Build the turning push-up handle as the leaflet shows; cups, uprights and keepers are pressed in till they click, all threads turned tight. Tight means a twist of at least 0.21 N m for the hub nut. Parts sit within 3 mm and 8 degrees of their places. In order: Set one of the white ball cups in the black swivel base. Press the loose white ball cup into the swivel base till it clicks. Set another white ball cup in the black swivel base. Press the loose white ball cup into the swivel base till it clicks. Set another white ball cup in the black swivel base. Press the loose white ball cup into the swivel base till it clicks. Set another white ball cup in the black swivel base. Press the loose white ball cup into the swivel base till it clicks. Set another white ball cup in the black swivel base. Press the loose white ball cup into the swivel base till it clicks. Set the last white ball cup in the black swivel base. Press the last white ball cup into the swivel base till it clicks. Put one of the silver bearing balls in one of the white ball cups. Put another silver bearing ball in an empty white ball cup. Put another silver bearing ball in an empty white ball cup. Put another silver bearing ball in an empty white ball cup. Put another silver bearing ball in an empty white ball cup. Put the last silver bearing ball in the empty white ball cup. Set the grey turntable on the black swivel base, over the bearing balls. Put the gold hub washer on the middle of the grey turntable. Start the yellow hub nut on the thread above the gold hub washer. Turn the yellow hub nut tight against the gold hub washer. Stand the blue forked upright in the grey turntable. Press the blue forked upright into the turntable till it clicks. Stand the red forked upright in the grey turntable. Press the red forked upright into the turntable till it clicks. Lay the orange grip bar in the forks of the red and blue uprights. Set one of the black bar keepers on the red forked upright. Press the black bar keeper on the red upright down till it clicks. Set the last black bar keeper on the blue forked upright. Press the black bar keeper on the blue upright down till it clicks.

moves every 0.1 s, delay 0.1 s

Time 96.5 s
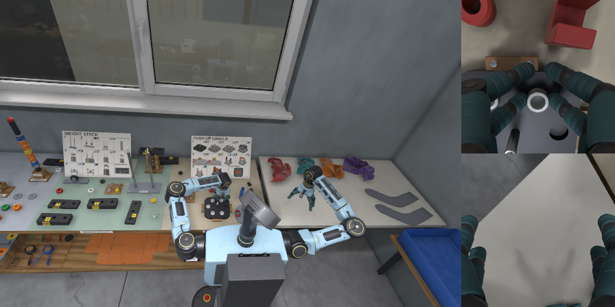C540 R625758473500600499420501560112t519434631i519566631m481566631r481434631e659726409 L514801508499597525600499506017t519518630i519484630m481481631r481519631e453733451

Li500495501m500497501r500503500
L499498499
L499497499
L499492499
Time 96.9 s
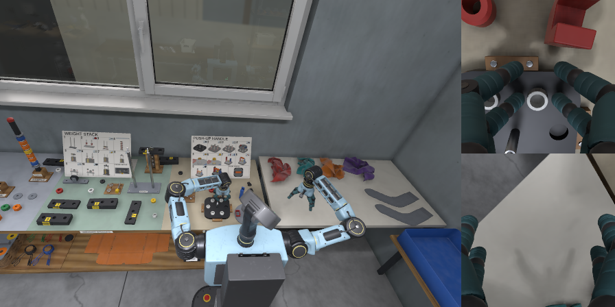C540 R625758473500600499420500560112t519434631i519566631m481566631r481434631e659726409 L514801508499597525600499506029t519523631i519478631m481477631r481523631e452733451

L499486498
L499485498
hold
L499494499
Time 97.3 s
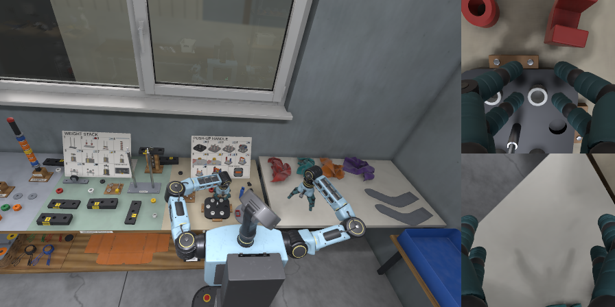C540 R625758473500600499420501560112t519434631i519566631m481566631r481434631e659726409 L514797508500597525600499506029t519523631i519478631m481477631r481523631e452731451

hold
hold
hold
L499501499t500494500i500507500m500508499r500493500
L499502499t500489500i500511500m500512499r500489500
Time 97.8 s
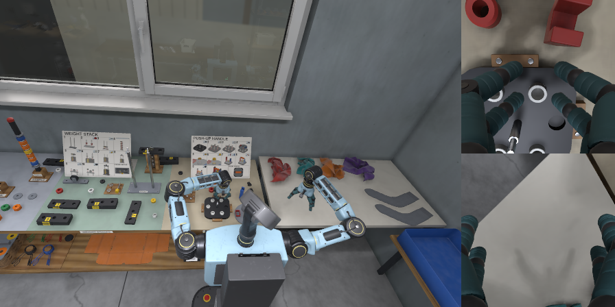C540 R625758473500600499420501560112t519434631i519566631m481566631r481434631e659726409 L514797508499597525600499506029t519523631i519478631m481477631r481523631e452731451

L499503498t500496501i500503500m500503500r500497500
L500503499t500491497i500515494m500516494r500485494
L500503499t500496500i500504500m500504500r500496500
L499503499t500489495i500516493m500516493r500484493
